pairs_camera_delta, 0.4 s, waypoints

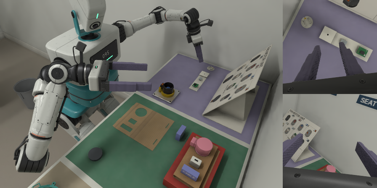R 13 -57 602, 100 2 9, 6 52 -85, 128. L 344 -215 1116, 36 69 63, -1 68 -73, 45. Base. Camera 1531, 1 -74 -68

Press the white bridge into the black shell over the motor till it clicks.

R: position x=+0 y=+0 z=+0 | L: position x=+102 y=-34 z=+60 rotation rx=+0.9 ry=-8.9 rz=-14.9 | base forward=+0 left=+0 turn_left=+0.0
